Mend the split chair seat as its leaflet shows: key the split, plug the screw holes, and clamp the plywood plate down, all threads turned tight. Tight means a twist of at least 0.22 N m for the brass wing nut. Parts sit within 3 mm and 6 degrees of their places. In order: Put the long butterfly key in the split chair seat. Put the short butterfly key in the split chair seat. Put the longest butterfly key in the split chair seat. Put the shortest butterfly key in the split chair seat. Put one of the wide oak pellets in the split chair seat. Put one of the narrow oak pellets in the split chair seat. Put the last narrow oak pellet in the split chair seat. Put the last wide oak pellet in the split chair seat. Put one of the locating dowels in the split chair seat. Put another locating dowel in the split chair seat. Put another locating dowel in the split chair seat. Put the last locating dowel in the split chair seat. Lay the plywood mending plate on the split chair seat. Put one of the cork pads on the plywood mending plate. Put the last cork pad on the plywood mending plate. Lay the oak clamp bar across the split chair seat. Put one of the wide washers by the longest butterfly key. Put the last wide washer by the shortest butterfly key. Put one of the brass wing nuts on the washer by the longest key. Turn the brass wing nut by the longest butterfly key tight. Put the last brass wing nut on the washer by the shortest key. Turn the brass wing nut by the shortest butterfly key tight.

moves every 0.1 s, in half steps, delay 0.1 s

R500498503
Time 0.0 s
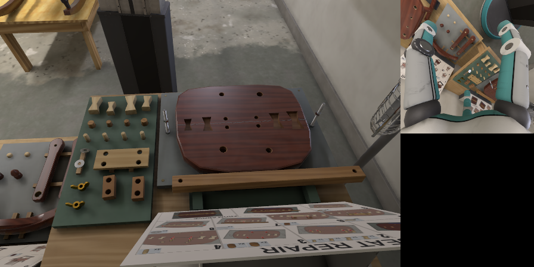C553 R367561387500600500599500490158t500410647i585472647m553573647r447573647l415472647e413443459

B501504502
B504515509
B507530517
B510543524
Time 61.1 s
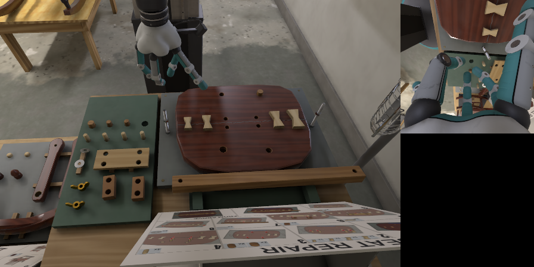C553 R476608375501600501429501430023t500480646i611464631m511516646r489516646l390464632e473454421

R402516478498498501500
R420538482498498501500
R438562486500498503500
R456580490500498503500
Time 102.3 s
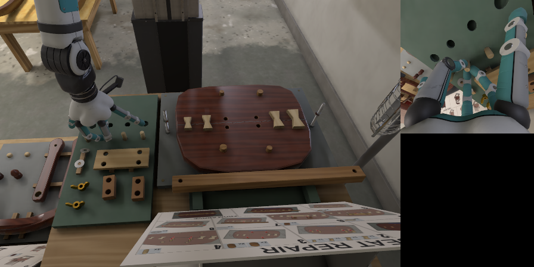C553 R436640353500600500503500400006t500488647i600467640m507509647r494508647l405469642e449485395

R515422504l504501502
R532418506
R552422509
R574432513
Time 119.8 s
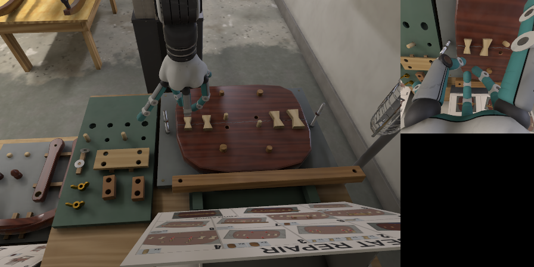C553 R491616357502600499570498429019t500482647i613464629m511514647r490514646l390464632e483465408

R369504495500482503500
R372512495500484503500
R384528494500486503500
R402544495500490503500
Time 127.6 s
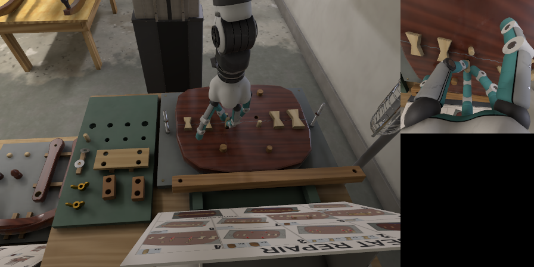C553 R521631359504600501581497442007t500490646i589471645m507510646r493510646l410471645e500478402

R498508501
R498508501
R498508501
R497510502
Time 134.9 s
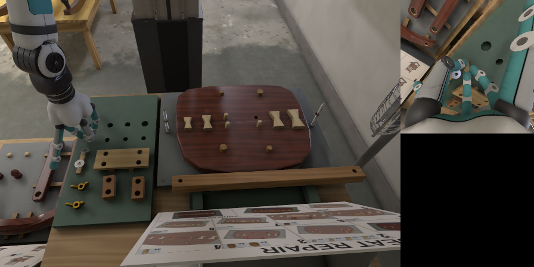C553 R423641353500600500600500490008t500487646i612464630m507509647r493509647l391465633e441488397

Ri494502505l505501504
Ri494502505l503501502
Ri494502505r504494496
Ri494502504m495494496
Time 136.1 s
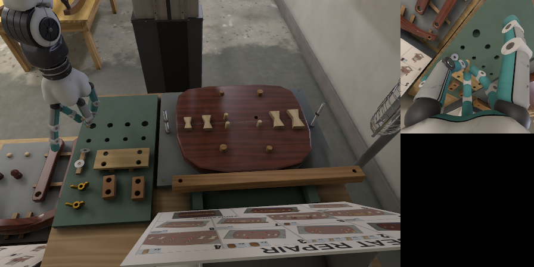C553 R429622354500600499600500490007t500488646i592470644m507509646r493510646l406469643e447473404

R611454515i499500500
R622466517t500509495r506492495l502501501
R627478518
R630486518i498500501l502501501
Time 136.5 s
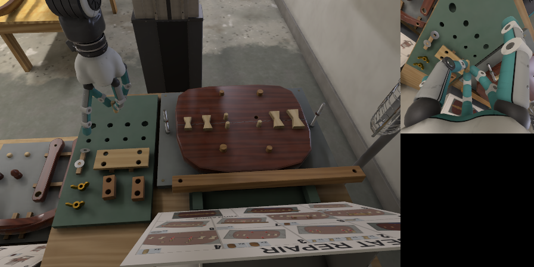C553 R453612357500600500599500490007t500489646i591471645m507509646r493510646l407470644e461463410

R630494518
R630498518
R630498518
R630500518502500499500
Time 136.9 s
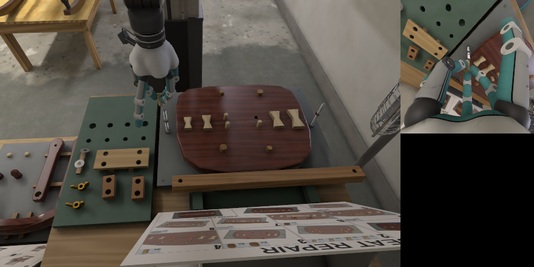C553 R481610360499600500599501490007t500489646i589471645m507509646r493510646l409471645e476460413

R630502518
R630506518
R629512517
R626520516
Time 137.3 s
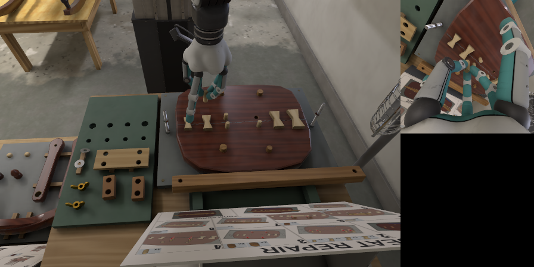C553 R510611364499600500599501490007t500489646i589471645m507509646r493510646l409471645e491461415

R618530515
R602542514
R578550512
R553552508
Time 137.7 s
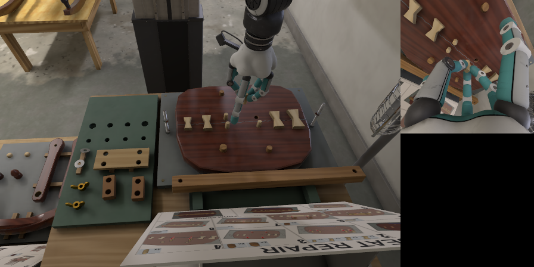C553 R535617368499600500599501490007t500489646i589471646m507509646r493510646l409471645e506469414

R530548503
R511538502
R502522503
R500508503
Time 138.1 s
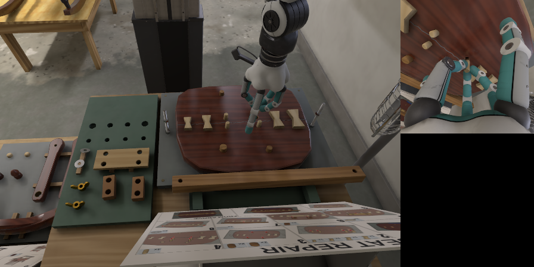C553 R544628369499600501599501490007t500489646i589471646m507509646r493510646l409471645e513477411

hold
hold
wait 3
R496496501
hold
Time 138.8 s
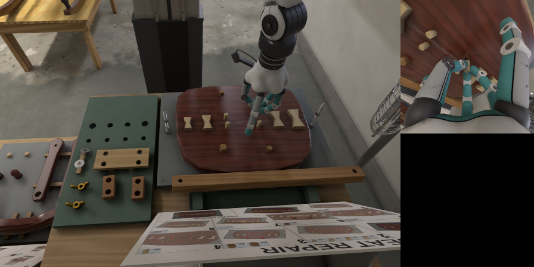C553 R544629369500600500599500490007t500489646i589471646m507509646r493510646l409471645e514478410

hold
hold
R498502501497500500500
R499506498493500500500
R499508498r507491494l502500500
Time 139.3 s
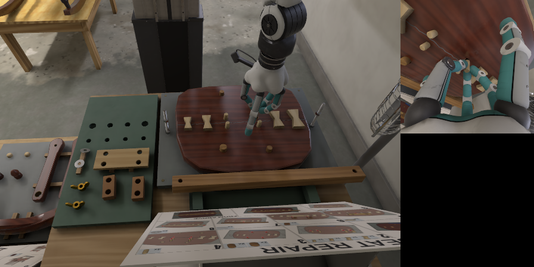C553 R544629368500600500599500490007t500489646i589471646m507509646r493510646l409471645e514478410

R498508501497500500500
R498508501
R498508501
R498508501
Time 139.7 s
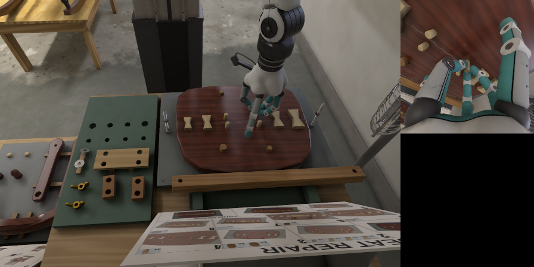C553 R544631368500600497599500490007t500489646i589471646m507509646r493510646l411471645e515479410

R497510502
R497510502
R497510502
R498508501
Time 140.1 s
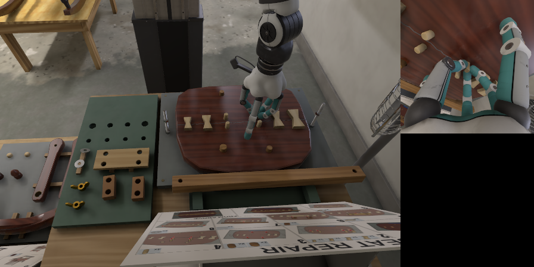C553 R544634368500600497599500490007t500489646i589471646m507509646r493510646l411471645e515481409

hold
R497500502
hold
hold
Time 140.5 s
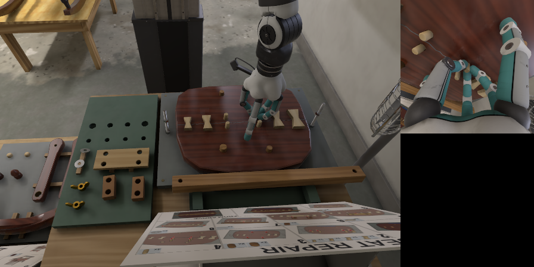C553 R544635368500600497599500490007t500489646i589471646m507509646r493510646l411471645e515482408

Rt500505497m496496497r504495496
Rt500501500m499499500r501499500
Rt500499500m500501500r500501500
Rm501501500
Rt500499499r499500499
Rt500499500m501501500r499500500
Rt500496500i502500499m502504500r497503500l498500499
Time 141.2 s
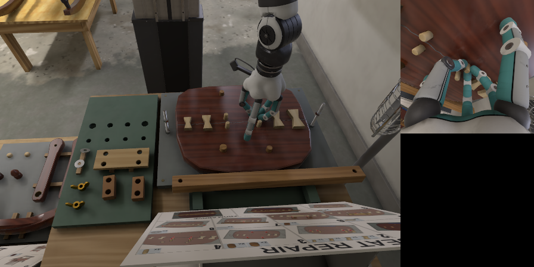C553 R544635368500600497599500490011t500487646i589471646m508511647r492511647l411471645e515482408

Rr497504499
Rt500498500i504499498m502502500r498503500l496499498
Rt500499500i513496493m501501500r499501500l487496493
Ri515495491l486495492
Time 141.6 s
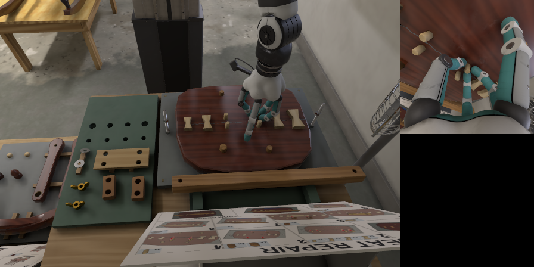C553 R544635368500600497599500490018t500483646i591471645m510514647r490514646l409471644e515482408

Ri515495489l488496492
R498496501t500499501l490496492
R498490501i507498494l492497493
R498484501i506498494l494498495
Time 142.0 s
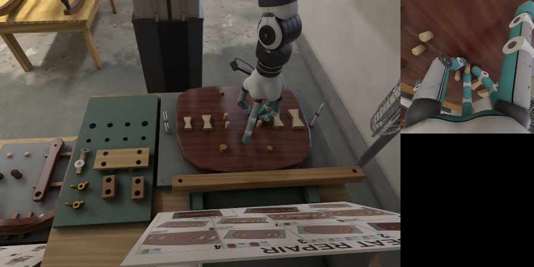C553 R544635368500600497599500490019t500483646i607465635m510514647r489515646l394465634e515482408

R497478502i504499496
R497476502i503499497
R500480503
R500486503
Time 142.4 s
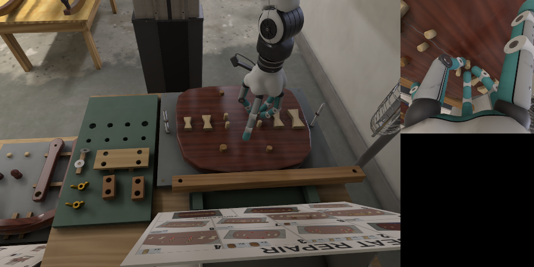C553 R544631368500600497599500490019t500482647i609465633m510514647r489515646l388463629e514479410

Ri504499496
hold
hold
R494482499t500497500m502503500r499502500
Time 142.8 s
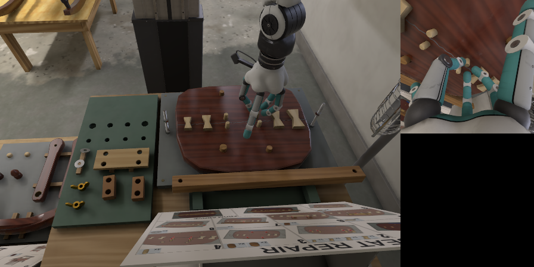C553 R544630368500600497599500490019t500482647i610464631m510514647r489515646l388463629e514478411

R488466497t500494500i502499498m504505500r497505500
R468452491500504500500t500491500m505508500r495507500
R445448483500510500500t500490499i503499497m506509500r493509500
R418452473500522500500t500489499m507510500r493509500
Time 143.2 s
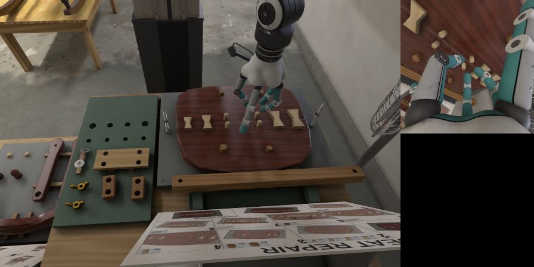C553 R539622366500600497599500488033t500475647i611464631m514520646r486520646l388463629e511473412

R398462466500532500500t500489500m507510500r493510500
R387472462500542500500t500489500m507509500r493510500
R383480460501552502500t500489500m507509500r493510500
R382488458503560500500t500493500
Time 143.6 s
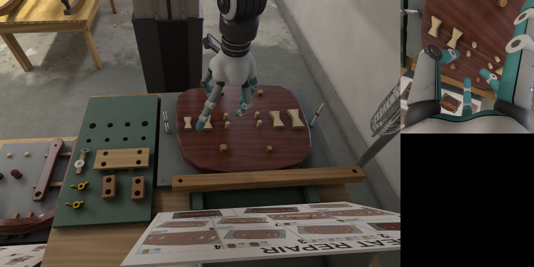C553 R517615358499600497592499462062t500460646i611464631m523531646r477531646l388463629e498467411

R382492458502564499500
R380498459500566500500
R381502461500566500500
R381508461500566500500
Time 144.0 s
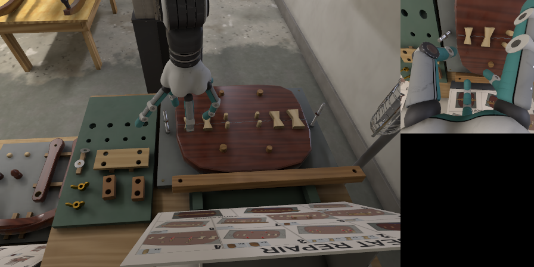C553 R492614349499600499564500423073t500455646i611464631m526536646r474536646l388463629e484467407

R383514460500562500500
R387522462500554500500
R397532464500546500500
R411544471500536500500
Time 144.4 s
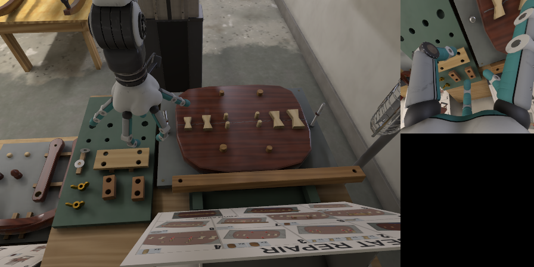C553 R467618340500600500525500403074t500455646i611464631m526536646r474537646l388463629e470472401

R429552478498526501500
R452554486498516501500
R474552492498508501500
R488542497
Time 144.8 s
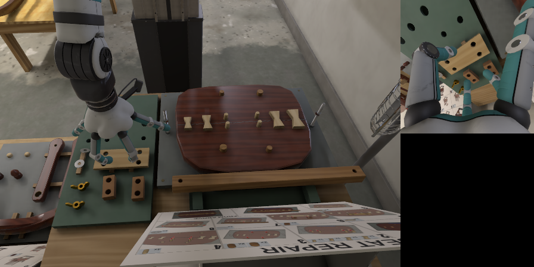C553 R454630335500600500507500400074t500455646i611464631m526536646r474537646l388463629e462482394

R494528499
R498512501
R500502503
R500498503500502500500
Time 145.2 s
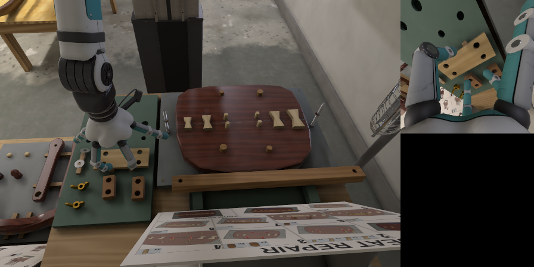C553 R453635334500600500507500400074t500455646i611464631m526536646r474537646l388463629e460488391

hold
R498498501500500500500
R500500503
R501508502
R501516502
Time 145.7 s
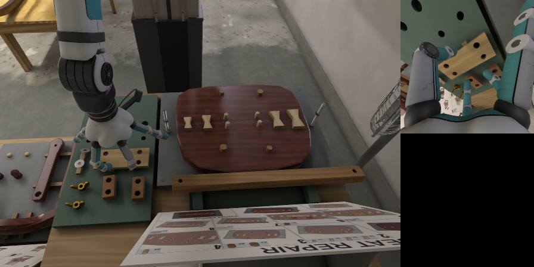C553 R453635335500600500506500400074t500455646i611464631m526536646r474537646l388463629e460488391

R501522502
R500526503
R500522503
R498512501
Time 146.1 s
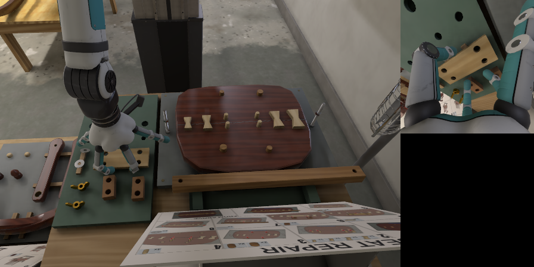C553 R453640335500600500506500400074t500455646i611464631m526536646r474537646l388463629e460492390

hold
R500502503
hold
hold
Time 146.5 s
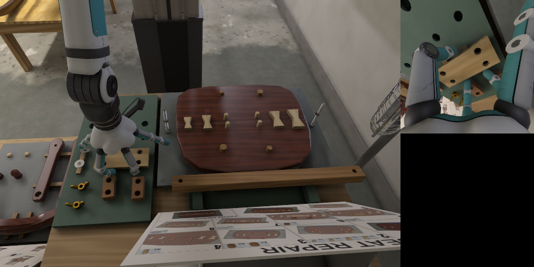C553 R453642335500600500506500400074t500455646i611464631m526536646r474537646l388463629e460493389

Rt500501500i502499498m499499500r500499500
Rt500504500m497496500r502497500
hold
Rt500504500m497496500r502497500
Rt500504500m497496500r500501500
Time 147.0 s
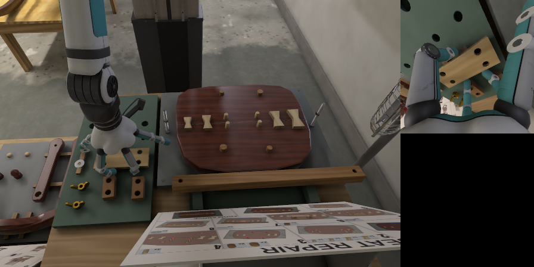C553 R453642335500600500506500400068t500459646i612464630m525534646r475535646l388463629e460493389

Rt500504500r499501500
Rt500499500m500499500r500500501
Rt500504498i499500500m497495498r503496499l501500501
Rt500509497i497501503m494492497r506492498l506502505
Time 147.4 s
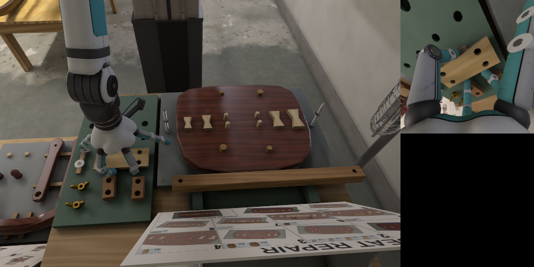C553 R453642335500600500506500400066t500461647i612463630m524533647r474535647l388463629e460493389

Rt500513495i494502505m492490496r507490496
R500498503t500511497i493502505r506490497l506502505
Rt500511496i494502505m493489496l506502505
Ri494502504l506502505
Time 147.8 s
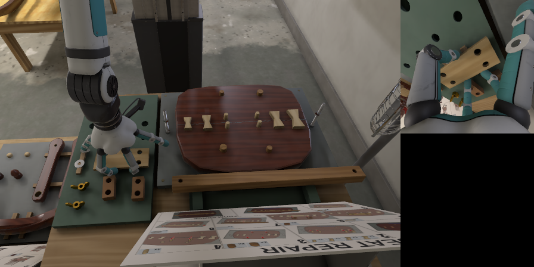C553 R453642335500600500506500400061t500463645i605466636m522533646r478533646l393465634e460493389

Ri494502504l506502504
R498496501i495502503l506502504
R498482501i494502504m494488497l506502504
R500464503i494502504l507502504
